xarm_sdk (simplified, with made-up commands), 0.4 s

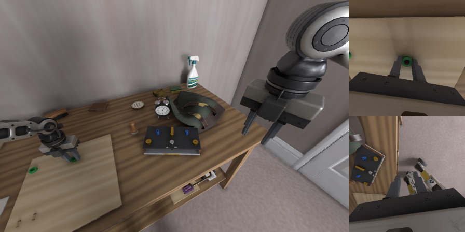R 348 -168 1085, 0 0 -100, -63 -78 0, 34. L 385 502 801, 0 0 -100, 34 -94 0, 27. Base. Head 6 40. Camera 125 9 1314, 76 8 -64, 10 -99 0
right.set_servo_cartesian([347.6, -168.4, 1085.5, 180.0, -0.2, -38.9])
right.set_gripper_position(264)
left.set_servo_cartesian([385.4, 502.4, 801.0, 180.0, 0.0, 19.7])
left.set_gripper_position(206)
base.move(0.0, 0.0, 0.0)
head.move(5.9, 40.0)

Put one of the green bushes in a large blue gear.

right.set_servo_cartesian([347.3, -168.4, 1085.3, 180.0, -0.2, -38.9])
left.set_servo_cartesian([397.3, 466.4, 851.4, 179.9, -0.1, 19.7])
left.set_gripper_position(160)
base.move(-0.2, 0.0, 0.0)
